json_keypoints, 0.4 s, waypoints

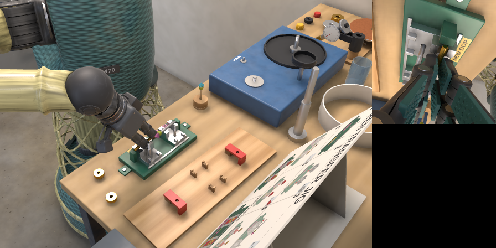R 513 20 69, -24 44 -86, -88 -47 0, 5. Camera 1137 -105 697, -68 25 -68, 34 94 1
{"arm": {"points": [542.3, -32.9, 172.2, 524.4, 26.3, 68.6, 502.3, 14.4, 68.6]}}

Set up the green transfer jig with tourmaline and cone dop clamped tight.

{"arm": {"points": [541.6, -32.5, 167.7, 521.6, 25.4, 64.0, 504.0, 16.0, 64.1]}}
